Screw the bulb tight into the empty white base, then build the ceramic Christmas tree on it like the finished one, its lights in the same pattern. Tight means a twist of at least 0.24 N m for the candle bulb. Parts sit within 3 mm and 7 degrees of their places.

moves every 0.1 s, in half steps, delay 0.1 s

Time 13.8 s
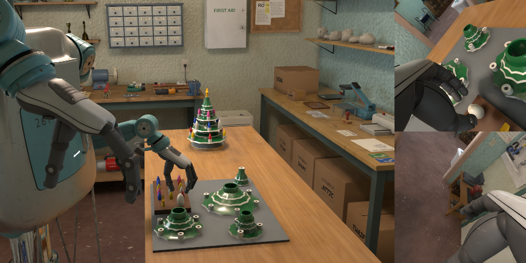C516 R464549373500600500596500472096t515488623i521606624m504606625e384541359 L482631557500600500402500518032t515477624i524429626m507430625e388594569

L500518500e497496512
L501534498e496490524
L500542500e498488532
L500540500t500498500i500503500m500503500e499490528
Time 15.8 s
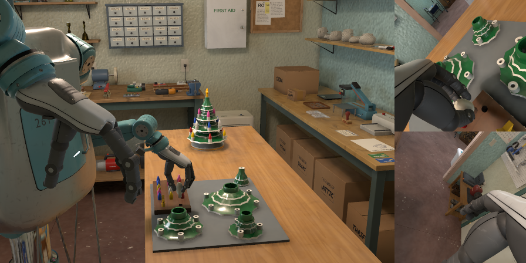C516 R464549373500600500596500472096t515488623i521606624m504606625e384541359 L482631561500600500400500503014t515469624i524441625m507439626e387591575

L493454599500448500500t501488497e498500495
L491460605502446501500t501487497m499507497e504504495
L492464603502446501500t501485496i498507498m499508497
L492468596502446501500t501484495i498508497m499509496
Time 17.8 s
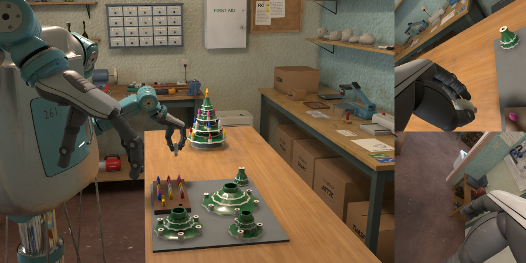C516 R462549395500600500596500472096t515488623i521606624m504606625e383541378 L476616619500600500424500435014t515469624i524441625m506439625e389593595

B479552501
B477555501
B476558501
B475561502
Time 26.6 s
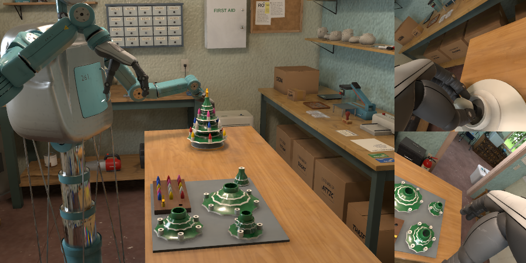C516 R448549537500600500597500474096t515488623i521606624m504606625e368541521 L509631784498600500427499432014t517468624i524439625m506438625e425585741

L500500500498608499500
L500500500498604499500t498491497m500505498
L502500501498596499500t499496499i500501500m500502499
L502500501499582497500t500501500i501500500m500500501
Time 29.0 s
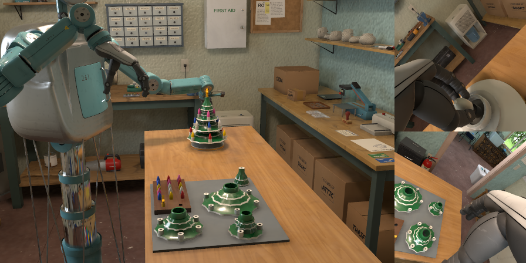C516 R448549537500600500597500474096t515488623i521606624m504606625e368541521 L510631784499600500496500400016t516468624i524438624m506437624e442576732

L500500500500604500500m500504499e416540546
L499500502500610500500t499491498m500505499
L500500500498610499500i500503499
L500500500498610499500
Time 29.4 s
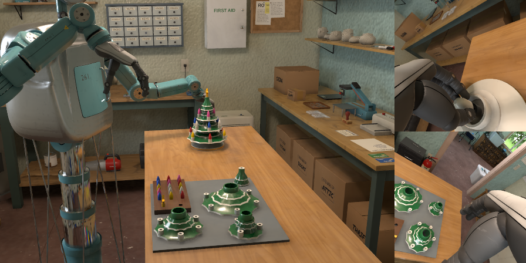C516 R448549537500600500597500474096t515488623i521606624m504606625e368541521 L509631784499600500429499429015t517468624i523439624m506438625e425585741

L500500500498608499500t498491497
L500500500498606499500
L502500501498598499500t499495499i500501500m500502499
L502500501499586497500t500499500i499500500m500501500
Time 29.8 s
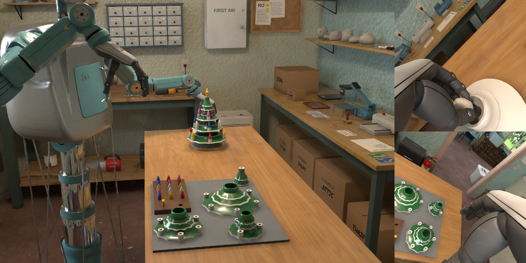C516 R448549537500600500597500474096t515488623i521606624m504606625e368541521 L509632784498600501400498499015t517468624i524439624m506438625e420578755

L502498501499562497500t500501500i500499500m500499500
L500498500499532497500t500501500i500498500m500498500
Lt499501500i500497500m500497500
L500500500t499502500i500496500m500496500
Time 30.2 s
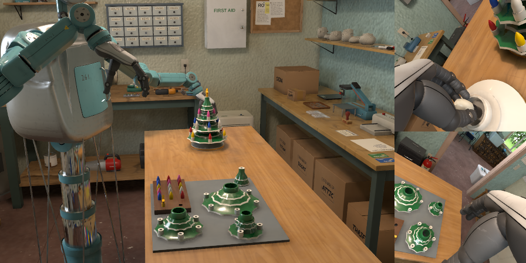C516 R448549537500600500597500474096t515488623i521606624m504606625e368541521 L509631784500600501406500535018t518471624i523438624m506437625e428570758

Li500498500
L502500501499488502500
L502500501499462502500t500501500
L502502501500436500500e453548488
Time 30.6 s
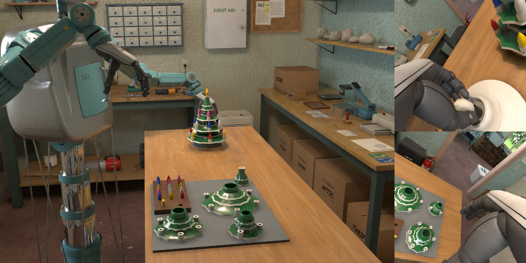C516 R448549537500600500597500474096t515488623i521606624m504606625e368541521 L509631784499600501404499528023t517473624i523435624m506433625e428570758

L501502498500416500500
L500500500500404500500t499501500i500499501
L502498501500400500500i500498501e496542446
L502500501500398500500t498501500i500498501m500499501
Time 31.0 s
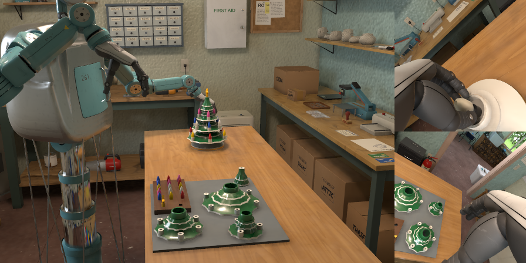C516 R448549537500600500597500474096t515488623i521606624m504606625e368541521 L509632784499600500405499467024t517473624i523435625m506433625e419580754

L502500501500396500500i500498500
L502500501502396501500
L502500501502396501500
L502500501502400501500t500495500i500504500m500505500
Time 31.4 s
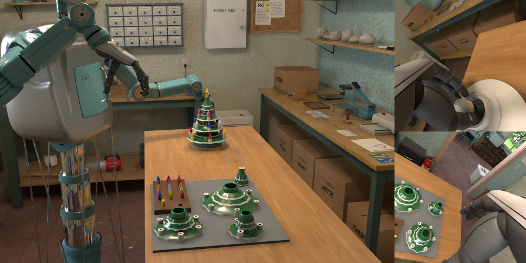C516 R448549537500600500597500474096t515488623i521606624m504606625e368541521 L510631784499600499453499412026t515474624i524432625m506432626e427584740

L500500500502414501500m500506499
L499500497501438503500t500495500i500504500
L498500499499468502500t500498499i500499500m500501499
L500500500500500500500t501495498i500500499m500502499
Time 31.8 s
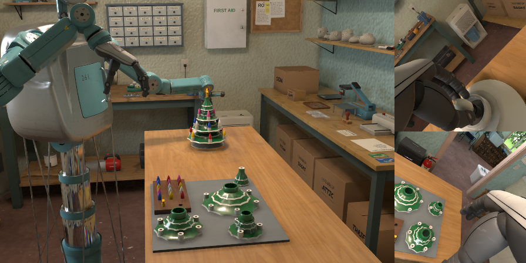C516 R448549537500600500597500474096t515488623i521606624m504606625e368541521 L510631784499600499506499400019t515470625i523436625m506437625e442576733

L500500500500534500500t501491497i500503499m500504498
L500500500500564500500t501489497m500505498
L500500500500586500500
L500500500500598500500i499502500e422534546
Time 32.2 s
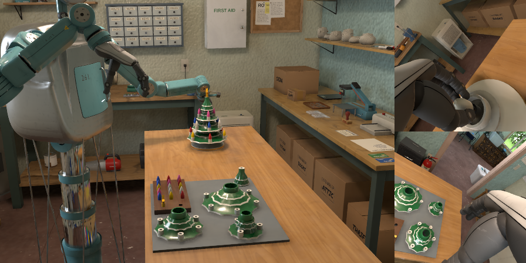C516 R448549537500600500597500474096t515488623i521606624m504606625e368541521 L510632784499600499476499403015t516468624i524438624m506438624e437580734

L500500500500604500500
L502500501500604500500t499491498m500505499
L502500501498604499500
L500500500498604499500
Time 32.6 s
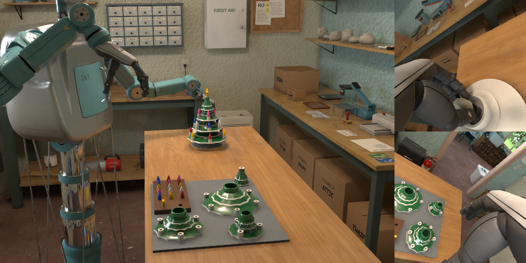C516 R448549537500600500597500474096t515488623i521606624m504606625e368541521 L509632784498600501417499445015t517469624i523439625m506438625e422584745

L500500500498602499500t498490497
L502500501498596499500t499494498m500503499
L502500501498584499500t500499500i500501500m500501500
L502500501499566497500t500501500i500499500m500499500
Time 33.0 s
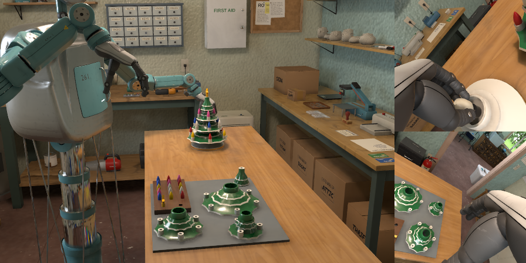C516 R448549537500600500597500474096t515488623i521606624m504606625e368541521 L509632784498600501401498513015t517469624i523439625m506438625e422575757

L500498500499536497500t500501500i500498500m500498500
L500498500498504499500t499501500i500497500m500497500
L502500501500470500500t499502500i500497500m500497500
L502500501500442500500m500497500e458544486
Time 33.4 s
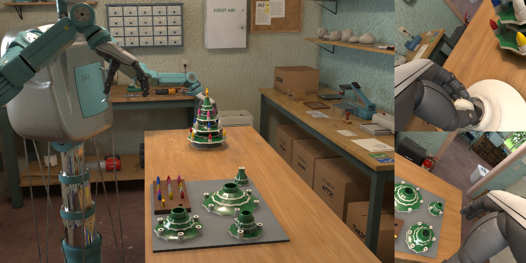C516 R448549537500600500597500474096t515488623i521606624m504606625e368541521 L509632784500600501405499530020t517472624i523437625m506436625e428570758

L500500500500420500500
L500500500500406500500
L503500499498400499500t499501500i500498500m500499500e493546447
L502500501498396499500i501498501
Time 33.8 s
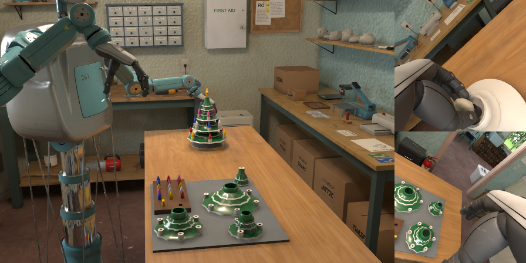C516 R448549537500600500597500474096t515488623i521606624m504606625e368541521 L509632784499600501404499471023t517473624i523435625m506434625e420579754

L502500501500396500500t499501500i501498501m500499501
L501500503502396501500
L502500501502396501500i500499500m500499500
L502502501502400501500t499496500i500504500m500504500
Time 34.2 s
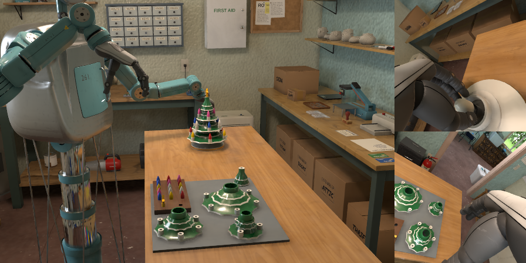C516 R448549537500600500597500474096t515488623i521606624m504606625e368541521 L509632784500600499450499413026t516474624i524433626m506433626e426585740

L500500500501412503500t499495500i500506500m500506500
L499500497499432502500t499495500i500505500
L498498499500462500500t500497499i500500499m500500499
L500500500502492501500t501494498i500500499m500501498
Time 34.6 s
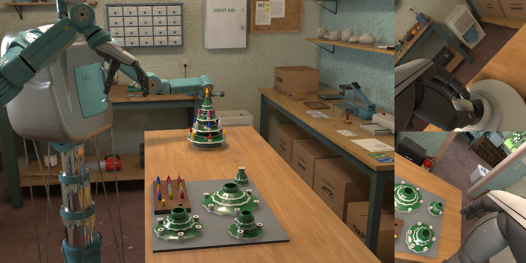C516 R448549537500600500597500474096t515488623i521606624m504606625e368541521 L510632784500600499505499400018t515471625i524438626m506437626e442576733

L500500500501528503500t501490497i499502499m500503498
L500500500499558502500
L500500500498582499500t501490497i499504499m500504499
L500500500498596499500m500505498e420540543
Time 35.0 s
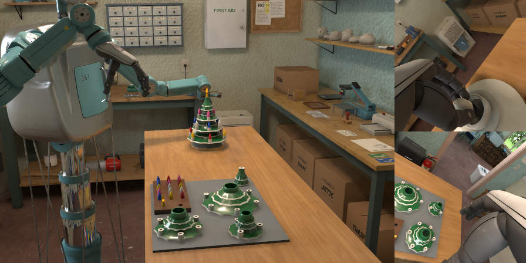C516 R448549537500600500597500474096t515488623i521606624m504606625e368541521 L510632784499600499480499402016t516468624i523439625m506437625e438579734

L499500502500604500500
L500500500500606500500t499490497
L500500500498606499500
L500500500498604499500
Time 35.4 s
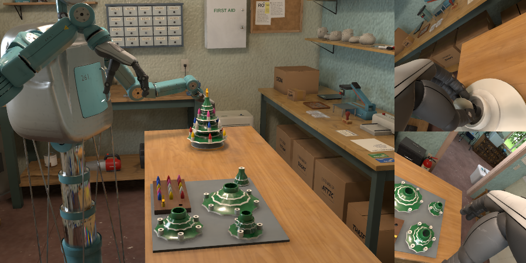C516 R448549537500600500597500474096t515488623i521606624m504606625e368541521 L509632784498600500419498442015t517468624i523439624m507438624e423585744

L500500500499602497500
L502500501499598497500t498493498m500503499
L502498501498586499500t499498500i500501500m500501500
L502498501498570499500t500501500i500499500m500499500
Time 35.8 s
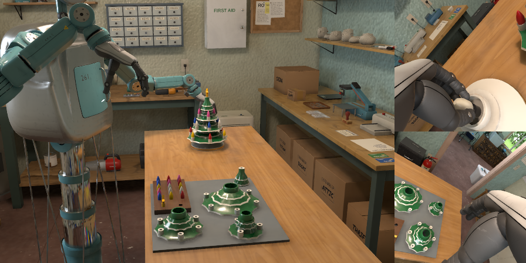C516 R448549537500600500597500474096t515488623i521606624m504606625e368541521 L509632784499600501400498510015t516469624i523439624m507438624e422577756

L502498501499542497500i500498500m500498500
L500498500499512497500t500501500i500497500m500497500
L500500500500478500500t500501499i500497500m500497500
L502500501500448500500
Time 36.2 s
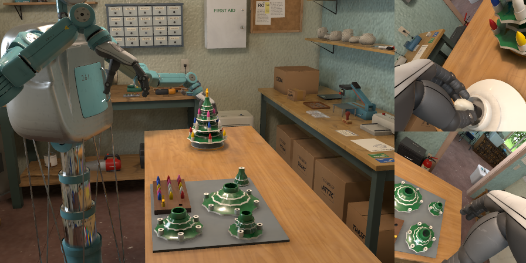C516 R448549537500600500597500474096t515488623i521606624m504606625e368541521 L509632784500600501405499531020t517471624i523437624m507436624e428570758

L503500499500422500500e454548481
L501500498500408500500
L500500500498402499500
L502500501499398497500t499500500i500499500
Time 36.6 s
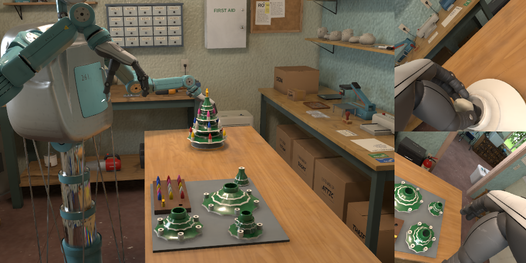C516 R448549537500600500597500474096t515488623i521606624m504606625e368541521 L509632784498600501403499475022t517472623i523436624m507434624e420579755

L504500502500396500500t499501501i500498501m500499501
L504500502502396501500t499502501i501498501m500498501
L502500501502396501500t499502501i501498501
L500500500500396500500t499499500i501501500m500502500
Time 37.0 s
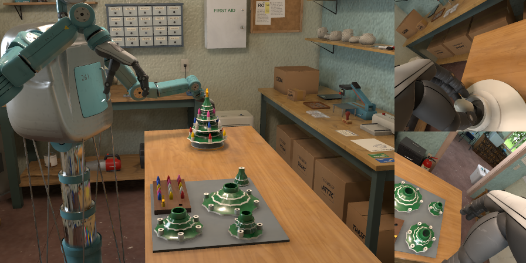C516 R448549537500600500597500474096t515488623i521606624m504606625e368541521 L510632784499600499447499415025t516474624i523433625m507433625e425584742

L500500500499408502500t499495500i500505500m500505500
L498500499501426503500
L498500499501456503500t500496500m500504500
Lt500498499i500500499m500500499
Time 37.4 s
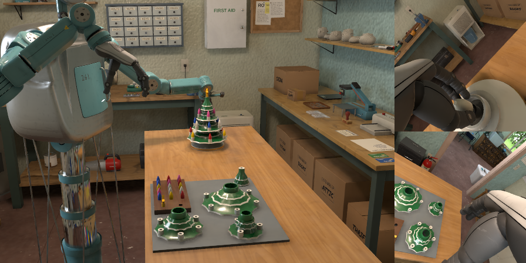C516 R448549537500600500597500474096t515488623i521606624m504606625e368541521 L510632784500600499505499400018t515471624i524438625m507437625e441576734

Lt501494498i500502499m500502499
Lt501490497i499503499m499504498
L500500500500504500500
L500500500500524500500t501490497i499504499m500505498
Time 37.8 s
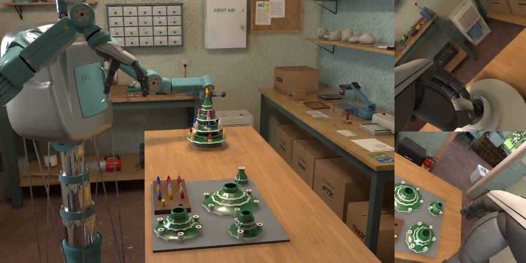C516 R448549537500600500597500474096t515488623i521606624m504606625e368541521 L510632784499600499507499400016t515469624i523439625m506438625e443574734

L500500500500550500500
L500500500500578500500
L502500501500596500500t500491498m500504499
L500500500498602499500t499491498
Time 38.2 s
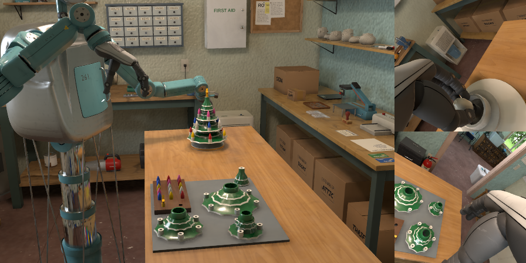C516 R448549537500600500597500474096t515488623i521606624m504606625e368541521 L509632784498600500466499406015t516469623i523439625m507438624e434581736

L500500500498604499500
L500500500498604499500
L500500500499604497500
L500500500499602497500
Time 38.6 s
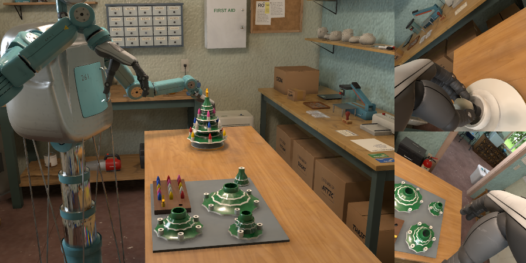C516 R448549537500600500597500474096t515488623i521606624m504606625e368541521 L509632784498600500411498455015t516469624i523440625m506438625e421583747

L500500500498600499500t499492498i500503499
L502500501498590499500t500497499i500501499m500501499
L502500501499574497500t500501500i500499500m500499500
L501498498499546497500t500501500
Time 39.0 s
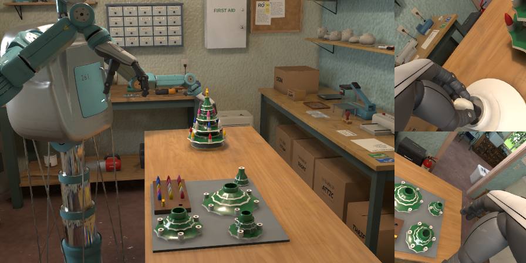C516 R448549537500600500597500474096t515488623i521606624m504606625e368541521 L509632784499600501402499521016t517470624i523440624m506438624e424574758

Lt499501500i500498500m500498500
L502500501500484500500t499502500i500497500m500497500
L502500501499452502500i500497500m500497500
L500500500499426502500t499502499e453550483
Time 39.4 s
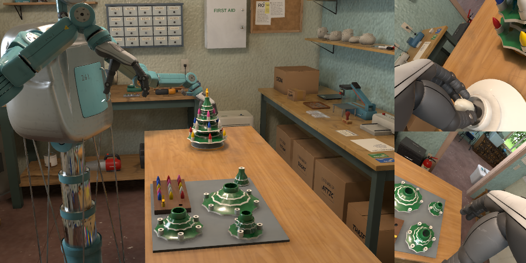C516 R448549537500600500597500474096t515488623i521606624m504606625e368541521 L509632784499600501403499525021t517472624i523437624m506436624e427571758

L500500500500410500500
L502500501501402498500t499500500i500498500m500498500
L502500501501398498500t499500501i500497501
L502500501500396500500m500498501
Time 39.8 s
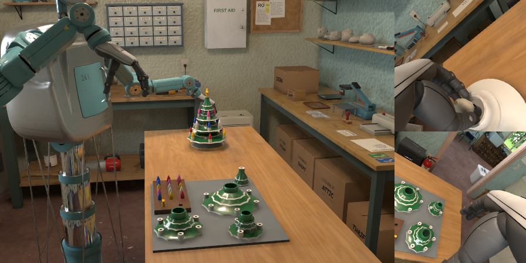C516 R448549537500600500597500474096t515488623i521606624m504606625e368541521 L509632784499600500408499460024t516474624i523435624m506434625e419581753

L502500501500396500500
L502500501500396500500
L500502500502396501500t500498500i500501500m500501500
L500500500501406503500t500494500i500505500m500506500
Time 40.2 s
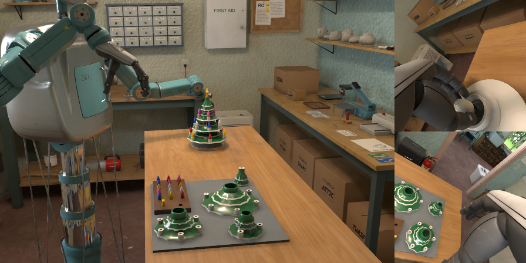C516 R448549537500600500597500474096t515488623i521606624m504606625e368541521 L510632784500600499461499408026t515474625i523433625m506432626e428584740

L500500500501422503500
L500498500502450501500t500499500i500501500m500501500
Lt501496498i500500499m500500499
L500500500500514500500t501492497i500502499m500502498
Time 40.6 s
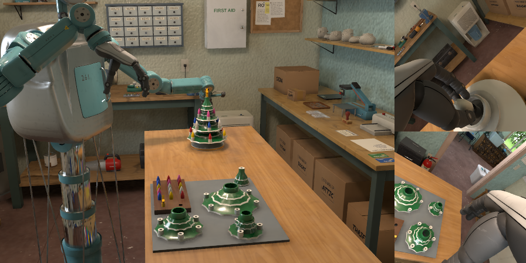C516 R448549537500600500597500474096t515488623i521606624m504606625e368541521 L510632784500600500508500400020t515471625i523436625m507436626e443575734

L500502500499546502500t501490497i500503499
L500502500499574502500t501490497i500503499m500503498
L499500502500592500500m500503499
L499500502498602499500t499491498i500502500m500504499
